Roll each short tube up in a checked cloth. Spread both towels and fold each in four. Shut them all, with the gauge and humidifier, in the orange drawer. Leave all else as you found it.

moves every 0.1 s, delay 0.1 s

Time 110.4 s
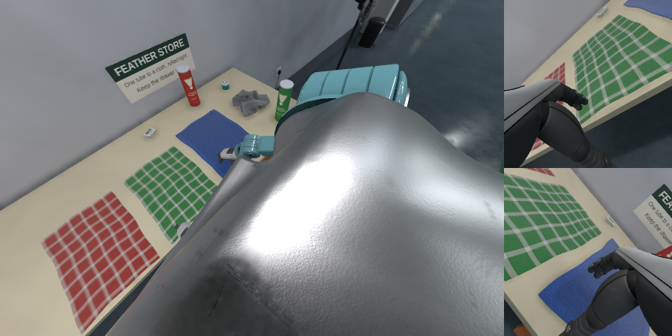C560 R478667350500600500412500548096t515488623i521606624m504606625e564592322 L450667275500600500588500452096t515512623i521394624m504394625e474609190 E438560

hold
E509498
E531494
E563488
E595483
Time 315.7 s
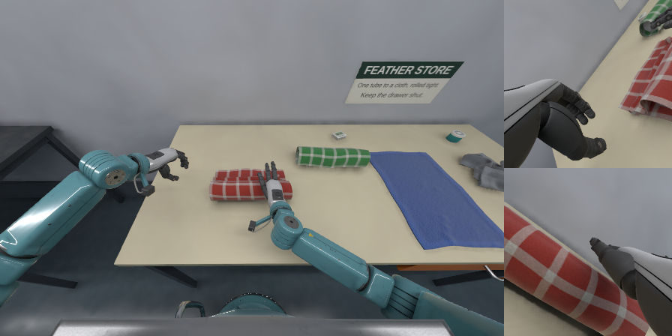C549 R517635340489584554506447584029t556604574i527643597m504653602e582607253 L440610344510597523460525412034t515478624i521429625m504428625e386584253 E500549

R500506500
hold
hold
R500500500
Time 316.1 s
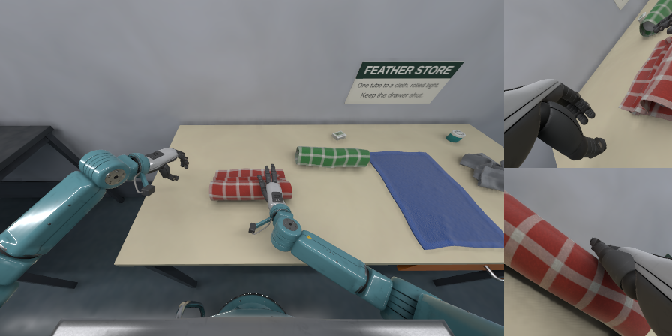C549 R517638340489584554506447584029t556604574i527643597m504653602e582608252 L440610344510597523460525412034t515478624i521429625m504428625e386584253 E500549

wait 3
R500502500
R500503500
R500504500
R500504500
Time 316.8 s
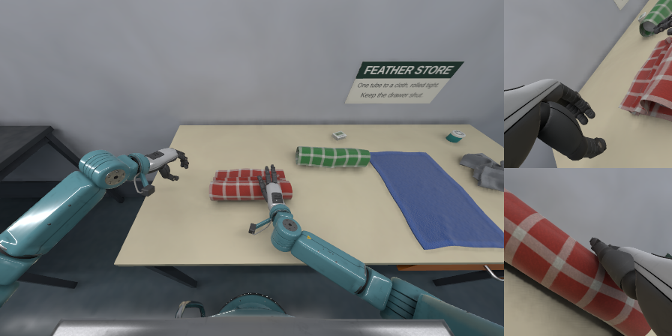C549 R517639340489584554506446584029t556604574i527643597m504653602e582608252 L440610344510597523460525412034t515478624i521429625m504428625e386584253 E500549

R500504500
R500504500
R500504500
R500500500t499500501
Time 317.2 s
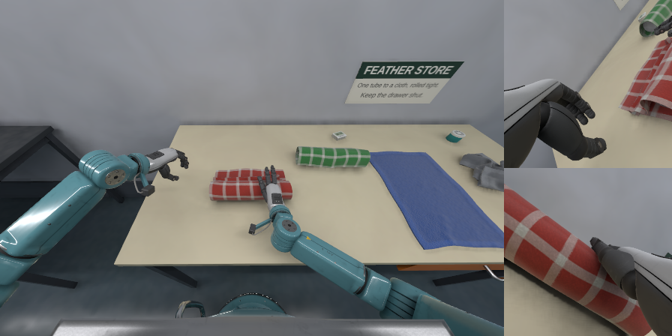C549 R517640340489583554506446584029t556604573i527643597m504653602e581608252 L440610344510597523460525412034t515478624i521429625m504428625e386584253 E500549

hold
hold
Rt500500501
hold
hold
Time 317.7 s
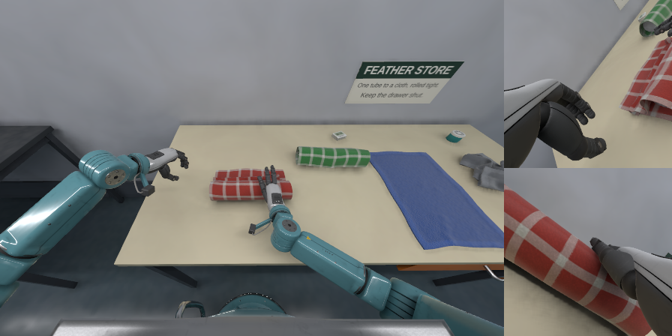C549 R517640340489584554506446584029t556604574i527643597m504653602e581608252 L440610344510597523460525412034t515478624i521429625m504428625e386584253 E500549

Rt501499501
R501501500t500499501
R501502499
R501503496t499500501
R500502492
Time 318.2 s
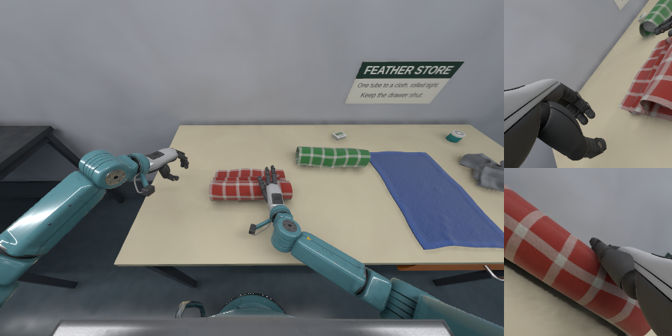C549 R517640340489583554506446584029t556604574i527643597m504653602e581608252 L440610344510597523460525412034t515478624i521429625m504428625e386584253 E500549

R500502488t499500501
R500503487
R500503487t499500501
R500502487
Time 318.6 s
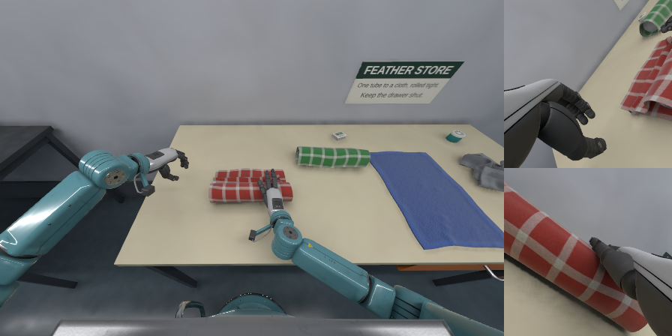C549 R517640335489583554506446584029t556604574i527643597m504653602e582608248 L440610344510597523460525412034t515478624i521429625m504428625e386584253 E500549

R501502486
R501503486t499500501
R500503487
R500503487
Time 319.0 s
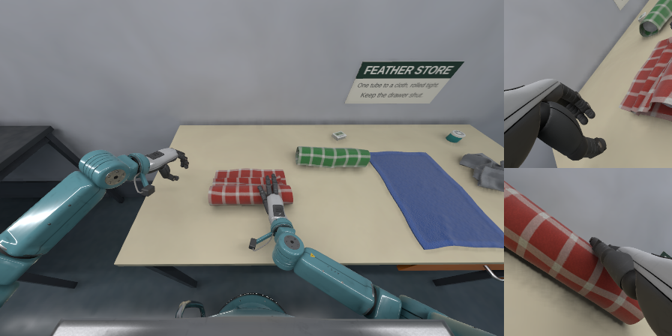C549 R517641329489583554506446584029t556604574i527643597m504653602e583609244 L440610344510597523460525412034t515478624i521429625m504428625e386584253 E500549

R500502487
R500502486
R500502486t501499501
R500502487t501499501
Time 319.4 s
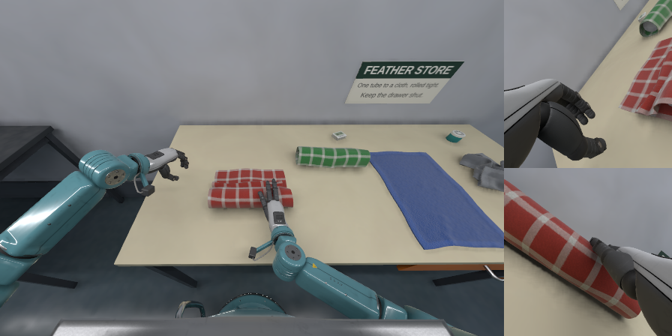C549 R517641324489583554506446584029t556604574i527643597m504653602e584609240 L440610344510597523460525412034t515478624i521429625m504428625e386584253 E500549

R500502487
R500502487t499499501
R500502487t499500500
R500502487t499501499
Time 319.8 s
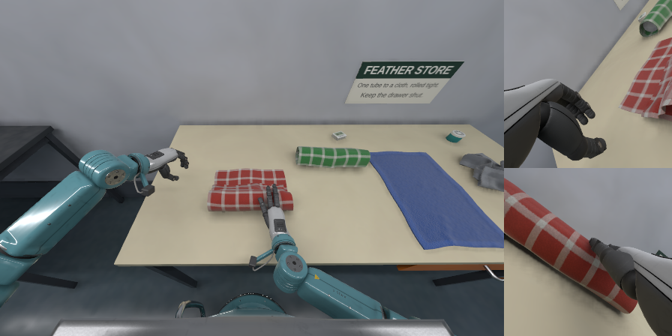C549 R517641318489583554506446584031t556603575i527645596m504653602e585610236 L440610344510597523460525412034t515478624i521429625m504428625e386584253 E500549

R500502486i499498502m501500500
R499503486
R499503486i499497502
R500502486m500499502
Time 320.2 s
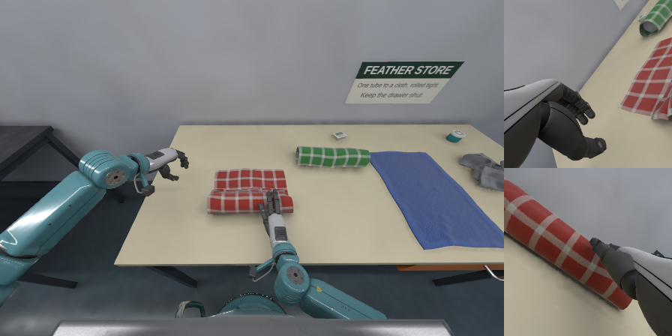C549 R517642313489583555506446584031t555604574i526645595m504655600e586609232 L440610344510597523460525412034t515478624i521429625m504428625e386584253 E500549

R500502487i500496504m500498503
R500503487m500497504
R500503486i500496505
R500503487i500496506m500496505
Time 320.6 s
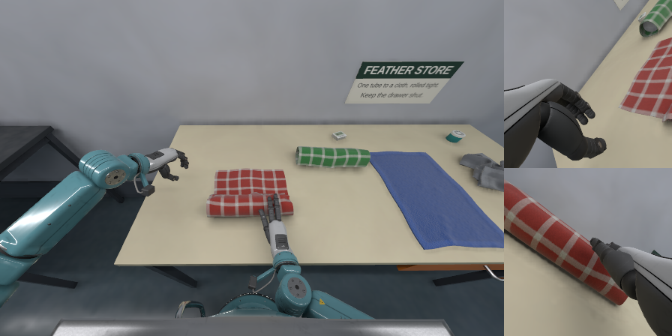C549 R517642307489583555506445583031t555604574i527645594m505656599e587609228 L440610344510597523460525412034t515478624i521429625m504428625e386584253 E500549

hold
R499504498i500495505m499495506
Ri500495505m499494506
Rm499494507
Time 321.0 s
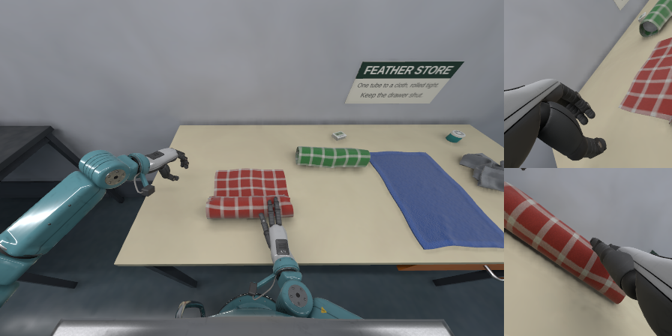C549 R517641305489582556506445583031t555604574i526644596m504655600e587609226 L440610344510597523460525412034t515478624i521429625m504428625e386584253 E500549

Rm500494507
Ri501496505m500494507
Rm500493507
hold
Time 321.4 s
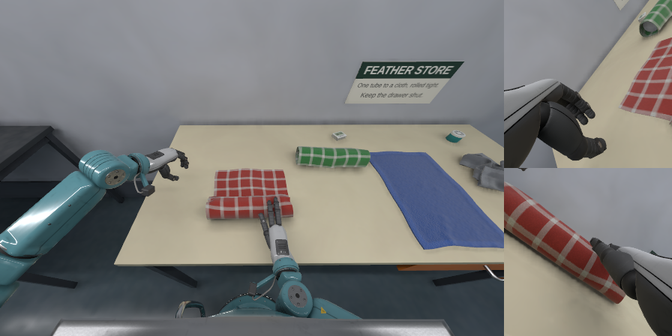C549 R517641305489582556506445583030t555604574i527644597m505655600e587609226 L440610344510597523460525412034t515478624i521429625m504428625e386584253 E500549

hold
Rm499493508
hold
Rm499492508
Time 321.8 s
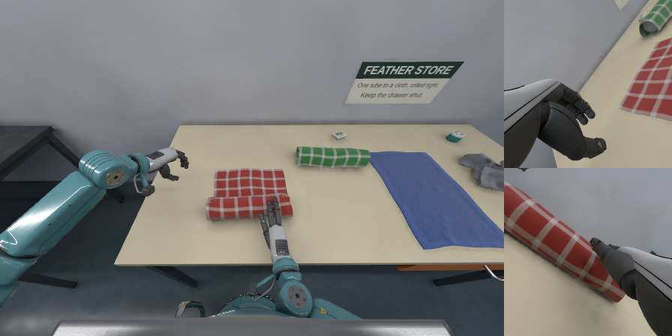C549 R517641305489582556506444583030t555604574i527643598m505655600e587609226 L440610344510597523460525412034t515478624i521429625m504428625e386584253 E500549

R501504501i499497503
R501504504m498492509
R500503510m498492509
R500503515i499498502
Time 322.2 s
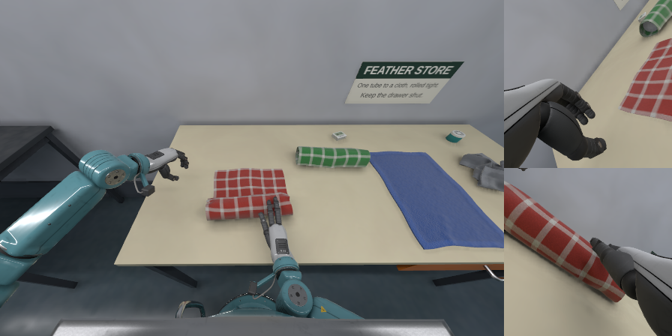C549 R517641306489582556506444583029t555604574i527642598m505654601e587609226 L440610345510597523460525412034t515478624i521429625m504428625e386584253 E500549

R500503517
R500503516i499498502m498492508
R501502514
R501502514498501500500i499498502
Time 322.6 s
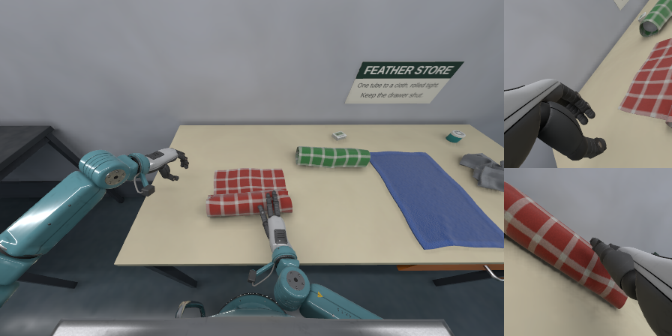C549 R517641312489582556505445583028t555604574i527643597m505652603e586610230 L440610344510597523460525412034t515478624i521429625m504428625e386584253 E500549

R501503514
R500502514i499499501m497495505
R500501514
R500501514m498497503
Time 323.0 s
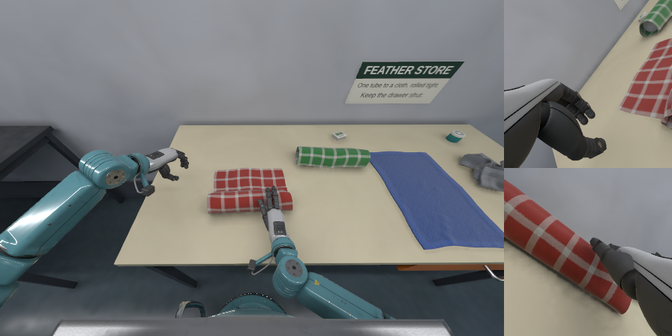C549 R517641318490583555506445583027t555604574i527642598m504650605e584610233 L440610344510597523460525412034t515478624i521429625m504428625e386584253 E500549

R500501514i500501499m499498502
R500501514m499499501
R500501514
R500500514i500501499m499500500
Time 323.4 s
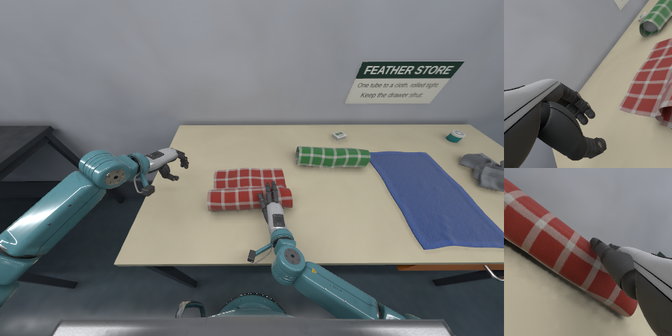C549 R517641323490583555506446584027t555604574i526642598m503650606e583610237 L440610344510597523460525412034t515478624i521429625m504428625e386584253 E500549

R500500513m500501499
R500500513m501503497
R499500514
R499501514m501502497
